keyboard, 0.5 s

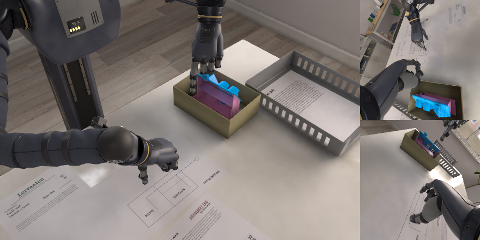R -70 717 532, 0 100 0, 73 0 68, 48, tips 15 3 125, 15 89 126, 6 44 74, -10 40 66, -22 39 60. L 43 581 751, 3 99 17, 15 -17 97, 0, tips 32 -78 95, 29 -110 122, 5 -40 64, -10 -38 59, -22 -37 55. Camera 764, -2 71 70, 100 2 0

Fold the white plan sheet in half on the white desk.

R> d1 f21 w1 x1 thumb 0 -2 -1 index 0 2 -1 ring 0 1 1 little 0 0 1
